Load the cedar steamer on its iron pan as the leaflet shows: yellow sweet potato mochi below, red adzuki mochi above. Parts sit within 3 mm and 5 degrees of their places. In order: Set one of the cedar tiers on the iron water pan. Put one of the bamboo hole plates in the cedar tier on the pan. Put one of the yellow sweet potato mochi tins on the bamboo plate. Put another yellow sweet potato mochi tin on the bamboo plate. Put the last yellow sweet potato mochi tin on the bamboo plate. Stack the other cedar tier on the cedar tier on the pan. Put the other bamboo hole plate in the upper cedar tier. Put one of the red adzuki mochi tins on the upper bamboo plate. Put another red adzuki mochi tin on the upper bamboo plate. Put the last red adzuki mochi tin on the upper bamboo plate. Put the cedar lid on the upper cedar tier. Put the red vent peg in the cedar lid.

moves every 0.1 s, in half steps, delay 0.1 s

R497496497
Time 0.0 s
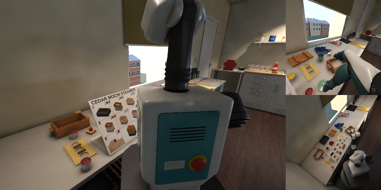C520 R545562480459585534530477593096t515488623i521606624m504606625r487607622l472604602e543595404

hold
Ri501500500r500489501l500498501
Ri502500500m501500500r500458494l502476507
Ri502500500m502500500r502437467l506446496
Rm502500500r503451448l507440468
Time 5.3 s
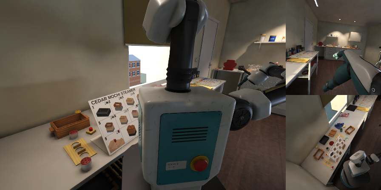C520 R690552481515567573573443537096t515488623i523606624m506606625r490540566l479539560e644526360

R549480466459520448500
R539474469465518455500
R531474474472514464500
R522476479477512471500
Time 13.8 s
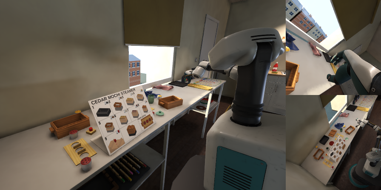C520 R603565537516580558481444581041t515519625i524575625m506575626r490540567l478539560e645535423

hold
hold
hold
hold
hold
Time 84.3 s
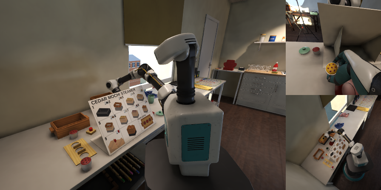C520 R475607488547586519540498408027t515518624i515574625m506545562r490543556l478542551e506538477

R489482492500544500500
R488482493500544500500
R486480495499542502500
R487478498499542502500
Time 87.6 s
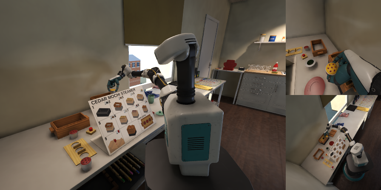C520 R438581506500584446400497496027t515518624i515574625m506545562r490543556l478542551e524545485

R449500522500544497500
R447500521500544497500
R449500519501542498500
R449504522501542498500
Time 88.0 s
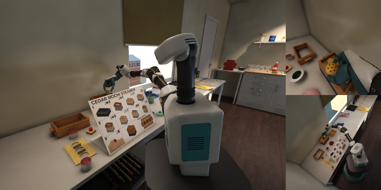C520 R427581511486584448403499524027t515518624i515574625m506545562r490543556l478542551e522543484

R459514522501536498500
R476532522501524498500
R491534516501514498500
R501520508
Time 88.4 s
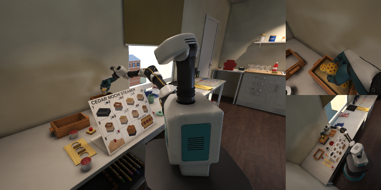C520 R418585515476584452411500545027t515518624i515574625m506545562r490543556l478542551e518542483

hold
hold
R504494495
hold
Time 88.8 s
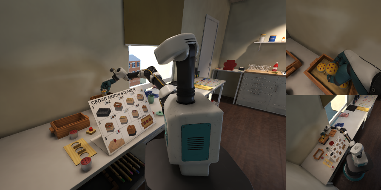C520 R417588517475585453412500548027t515518624i515574625m506545562r490543556l478542551e517543483

hold
R501508496
R499520494498500499500
R501530496
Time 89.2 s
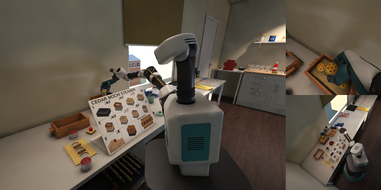C520 R417588517475585453412500548027t515518624i515574625m506545562r490543556l478542551e517543483

R502528497
R504522498
R504514495
R504510495
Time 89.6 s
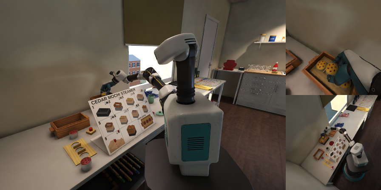C520 R417594517476584452412501548027t515518624i515574625m506545562r490543556l478542551e516545483

R504508495
R502510497
R502512497
R504514495
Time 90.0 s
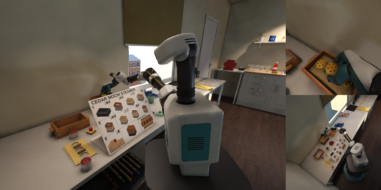C520 R417597517475585453412501548027t515518624i515574625m506545562r490543556l478542551e516546484

R504514495
R504514495
R502510497
R504506495
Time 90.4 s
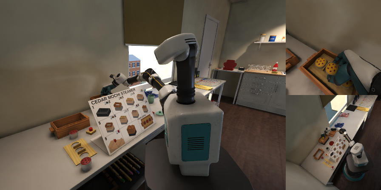C520 R417601517475584452412501548027t514518624i515574625m506545562r490543556l478542551e515547484

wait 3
Rt501509499i501491499
Rt500503500i500497500
Rt500499500i500501500
Rt500497500i500503500
Rt500495500i500505500
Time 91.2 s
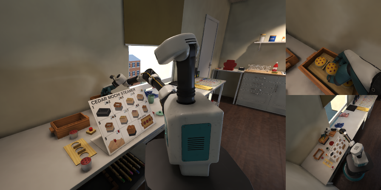C520 R417602517475585453412501548029t514517624i515576625m506545562r490543556l478542551e515547484

Rt500493500i500508500m500499505r500498504l500499504
Rt500496500i500509500m500498507l500499503
Ri500508500m500499508r500498507l501498506
R502492497t501500500m500500506r500499504l500499503
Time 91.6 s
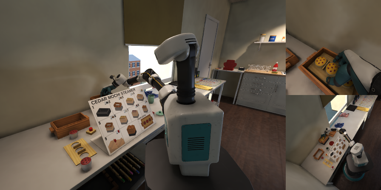C520 R417602517475585453412501548038t514511624i515583625m506543568r490541559l478541554e515547484

R502474497m500500504r500500504l500500503
R502450497m500500503r500500502l500500502
R502426497i500500499r500500502l501499502
R504420495i500497500r500500502l501500501
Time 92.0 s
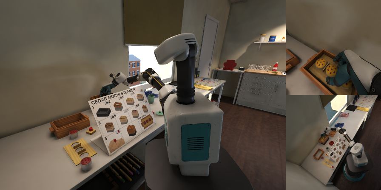C520 R416597517475584452412501548039t515511624i515587625m506543574r490541564l478540558e515546484

R504440495l501500501
Rr500499501
Ri500499500
Ri500499500
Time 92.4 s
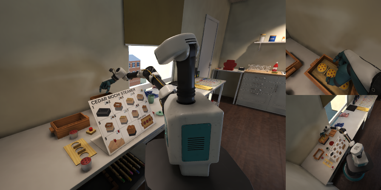C520 R416588517475585453412501548038t515511624i515584625m506544574r490540566l479539559e516543483

hold
Rt500499500i500501500m500500501
Rt500495501i502507501m499501512
Rt500487501i505513501m498509532
Rt500481499i506518499m499538546
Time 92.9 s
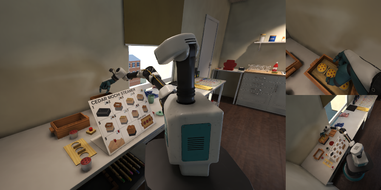C520 R416588517475585453412501548040t515509625i516586626m506543578r490540566l479539559e516543483

Rt500483498i506513499m501559536
Ri504509498m502545516
Rm502527502
Rm500511499
